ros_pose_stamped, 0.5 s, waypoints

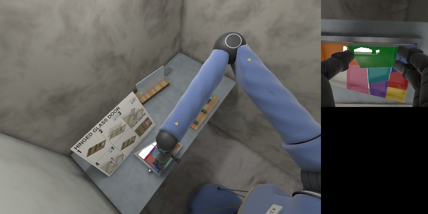R 588 -4 51, 0 1 -100, 3 100 1, 76, tips 0 -50 177, 15 49 178, -15 49 178. Base. Camera 465 131 990, 34 -35 -88, -77 -64 -4
pose: {position: {x: 0.5876, y: -0.0044, z: 0.0509}, orientation: {x: 0.015, y: 1.000, z: 0.004, w: 0.000}}
gripper: {position: 0.0761}
thumb: {thumb_x: 0.0000, thumb_y: -0.0496, thumb_z: 0.1765}
index: {index_x: 0.0152, index_y: 0.0493, index_z: 0.1779}
middle: {middle_x: -0.0152, middle_y: 0.0487, middle_z: 0.1779}
base: {forward: 0.0000, left: 0.0000, turn_left: 0.000}

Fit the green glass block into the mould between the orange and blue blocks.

pose: {position: {x: 0.5895, y: -0.0043, z: 0.0490}, orientation: {x: 0.015, y: 1.000, z: 0.004, w: 0.000}}
gripper: {position: 0.0613}
thumb: {thumb_x: 0.0000, thumb_y: -0.0371, thumb_z: 0.1755}
index: {index_x: 0.0152, index_y: 0.0388, index_z: 0.1773}
middle: {middle_x: -0.0152, middle_y: 0.0386, middle_z: 0.1773}
base: {forward: 0.0000, left: -0.0001, turn_left: 0.000}
